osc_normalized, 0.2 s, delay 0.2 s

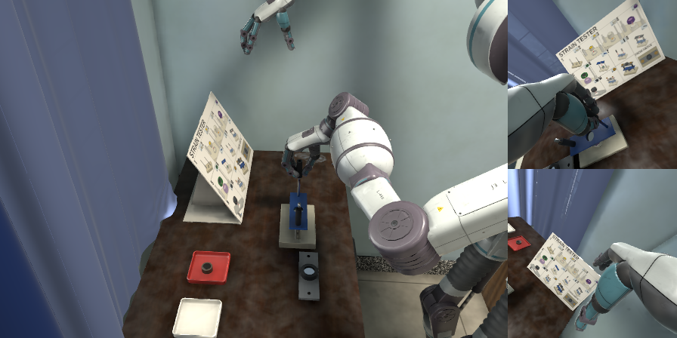R 529 -626 469, 0 0 -100, 100 0 0, 119, tips 21 -14 152, 30 130 154, 6 130 155. L 486 -340 180, 2 0 -100, -97 24 -2, 6, tips 22 -45 153, 34 -71 154, 9 -71 154. Base. Camera 786 710 976, -12 -80 -59, -99 16 -2

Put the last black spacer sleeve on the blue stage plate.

[0.000, 0.000, 0.000, 0.000, 0.000, 0.000, -1.00, 0.000, 0.000, 0.000, 0.000, 0.000, 0.000, 0.000, 0.000, 0.000, 0.001, 0.000, -0.009, 0.000, 0.000, 0.000, 1.00, 0.000, 0.000, 0.000, 0.000, 0.000, 0.000, -0.003, 0.013, -0.009, 0.000, 0.000, 0.000]
